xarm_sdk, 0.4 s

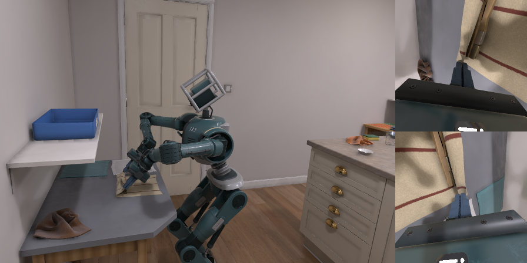R 460 -132 813, 66 -2 -75, 75 -4 66, 2. L 478 91 813, 66 -3 -75, -75 3 -66, 2. Base. Camera 565 1397 1426, -32 -92 -24, -95 32 4
right.set_servo_cartesian([460.4, -132.2, 812.9, 138.6, -1.0, 87.6])
right.set_gripper_position(15)
left.set_servo_cartesian([477.6, 90.8, 813.3, -138.5, -0.2, -92.5])
left.set_gripper_position(17)
base.move(0.0, 0.0, 0.0)

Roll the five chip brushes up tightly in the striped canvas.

right.set_servo_cartesian([452.7, -132.2, 803.0, 135.1, -0.5, 87.6])
right.set_gripper_position(23)
left.set_servo_cartesian([469.2, 91.9, 804.3, -134.9, 0.2, -92.6])
left.set_gripper_position(24)
base.move(-0.1, 0.1, 0.0)
